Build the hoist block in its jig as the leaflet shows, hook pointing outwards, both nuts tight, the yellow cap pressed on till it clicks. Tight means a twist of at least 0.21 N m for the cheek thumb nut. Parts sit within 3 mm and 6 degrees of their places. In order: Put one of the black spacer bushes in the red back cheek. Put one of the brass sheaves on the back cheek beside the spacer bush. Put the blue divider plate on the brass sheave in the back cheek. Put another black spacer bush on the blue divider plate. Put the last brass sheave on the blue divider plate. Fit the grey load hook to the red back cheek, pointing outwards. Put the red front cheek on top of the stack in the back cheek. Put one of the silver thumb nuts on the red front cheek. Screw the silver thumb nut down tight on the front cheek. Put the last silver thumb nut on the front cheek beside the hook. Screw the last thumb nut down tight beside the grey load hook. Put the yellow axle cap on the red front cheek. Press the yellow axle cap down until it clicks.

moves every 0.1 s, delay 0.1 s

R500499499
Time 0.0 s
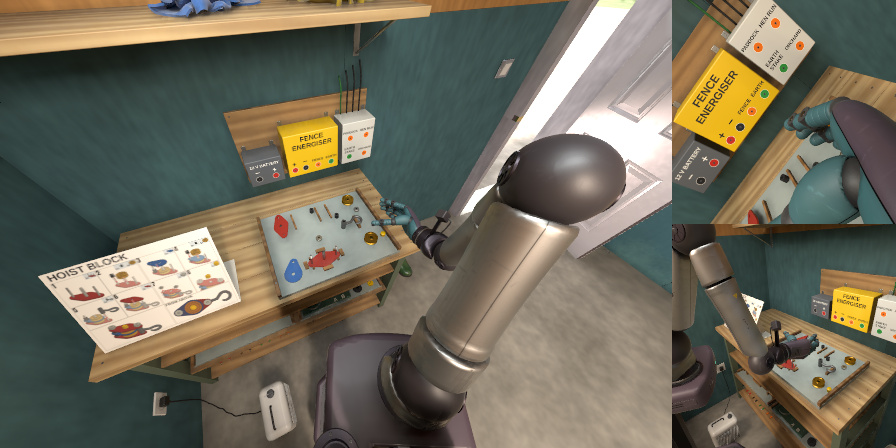C552 R534633367407513534535515592096t515488623i521606624m504606625r487607622l472604602e560543297

B501499505
B504498516
B509497532
B514495547
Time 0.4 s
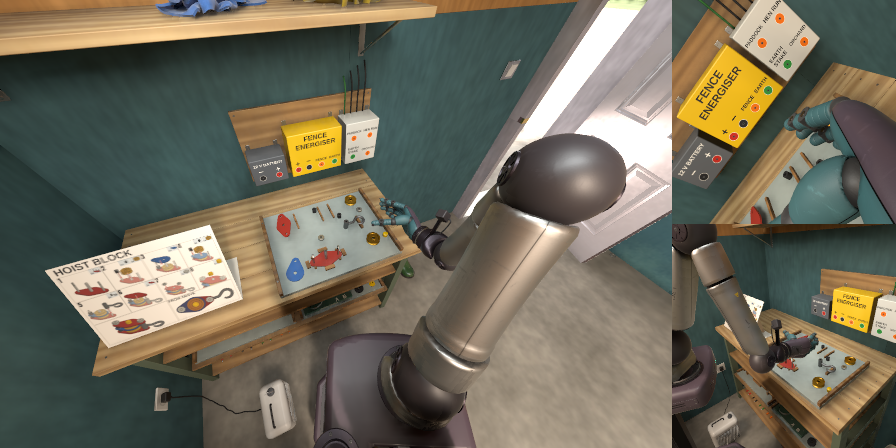C552 R534633367407513534535515592096t515488623i521606624m504606625r487607622l472604602e561543296

B517494560
B519493567
B519493571
B519493570
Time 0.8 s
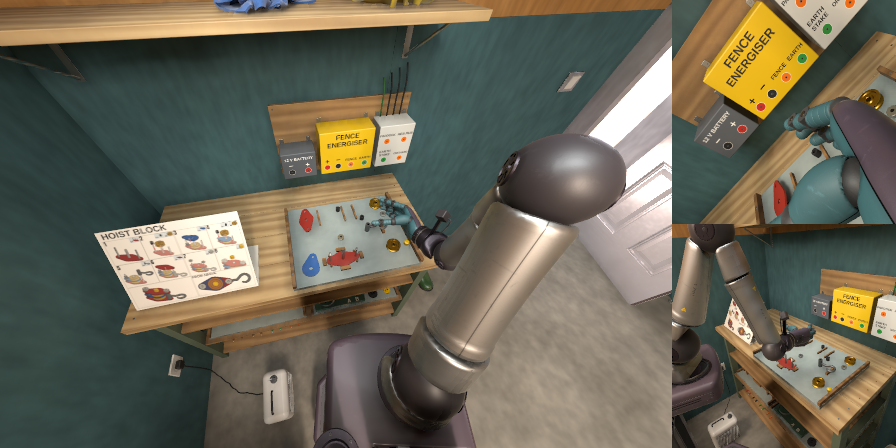C552 R534633367407513534535515592096t515488623i521606624m504606625r487607622l472604602e561543295

B518494565
B516494556
B512496544
B508497529
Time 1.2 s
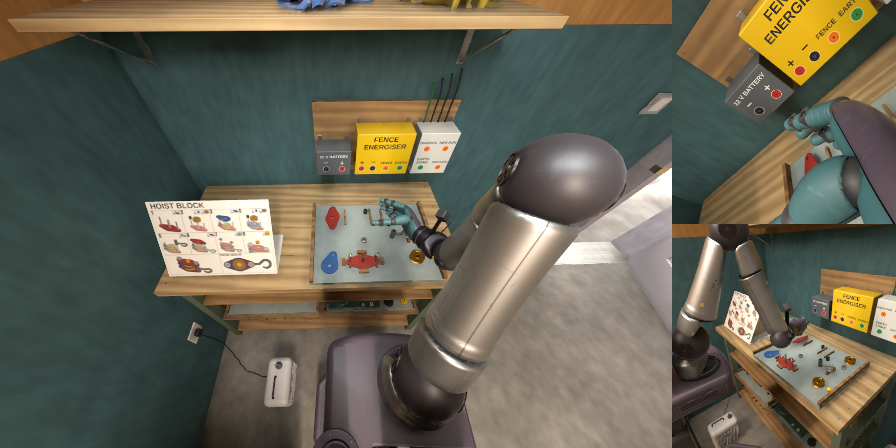C552 R534633367407513534535515592096t515488623i521606624m504606625r487607622l472604602e561543295

B503499513
hold
hold
hold
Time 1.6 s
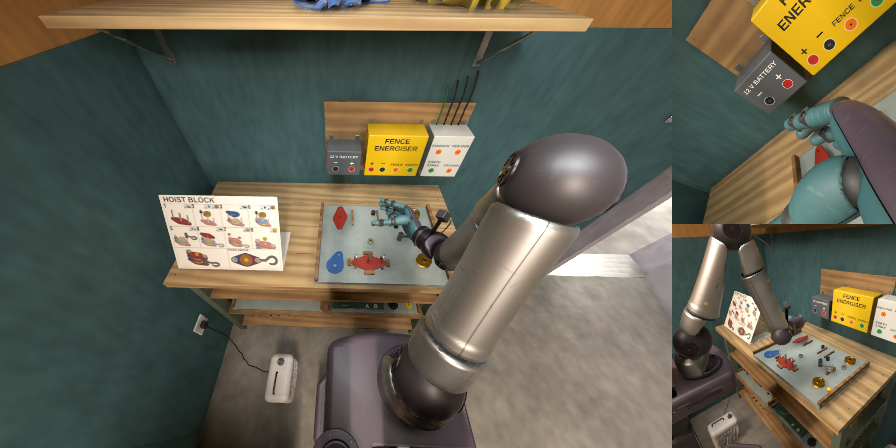C552 R534633367407513534535515592096t515488623i521606624m504606625r487607622l472604602e560543296

hold
hold
R500495498e500495500
R500487498e500487500
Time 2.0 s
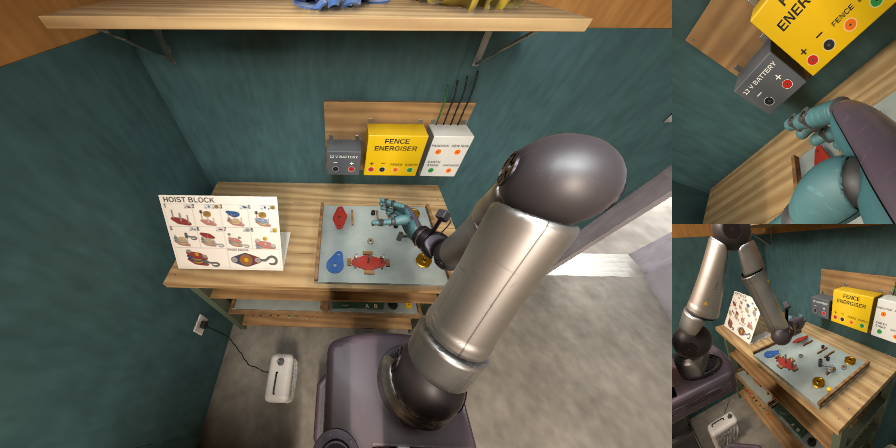C552 R534633367407513534535515592096t515488623i521606624m504606625r487607622l472604602e560543296

R500477498e499478499
R500471499e499473498
R500470499e499471498
R500474499e501474502
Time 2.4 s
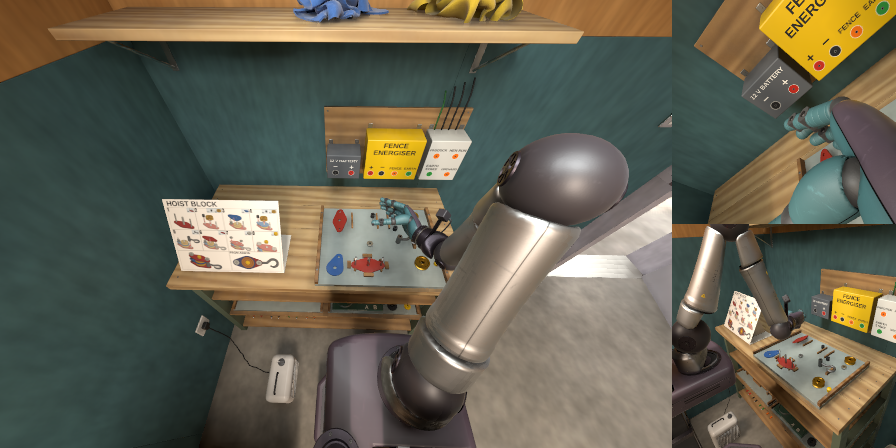C552 R534632367407513534535515592096t515488623i521606624m504606625r487607622l472604602e560544296

R501483499e502482503
hold
R501497499
hold
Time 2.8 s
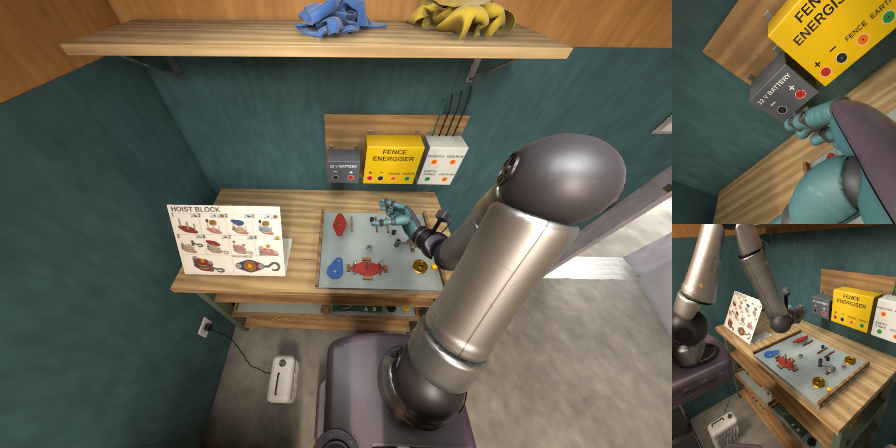C552 R534633367407513534535515592096t515488623i521606624m504606625r487607622l472604602e560543297

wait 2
Ri499500500m500490500r500497501
Ri497500500m500466493r500476499l501488505
Ri495500500m501445471r501442481l504457504
Ri495500500m502451457r502440455l507437480
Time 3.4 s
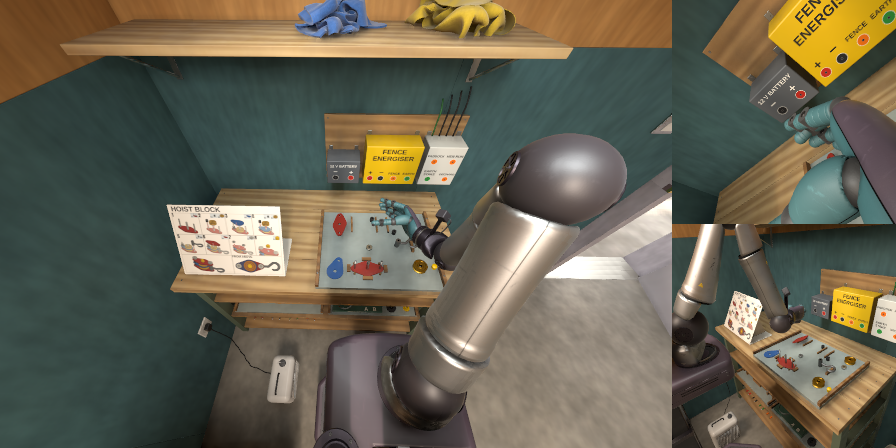C552 R534633367407513534535515592096t515488623i520606624m504592625r487599623l472602604e560543296

Rm502473462r503462450l506450456
Rm501492480l503478458
Rm501498493r501499489l500498477
Rm500500495r500500498l500501492
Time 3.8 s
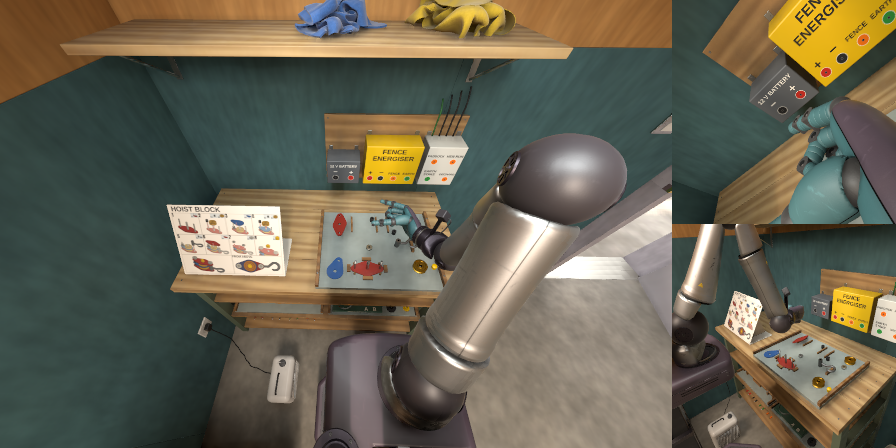C552 R534633367407513534535515592072t515488623i515605624m506544580r490539572l479537569e560543296

Rm500500496r500501496l500501496
hold
R503501502t500509502i500485502
R512506509500500498500t500512502i500483502
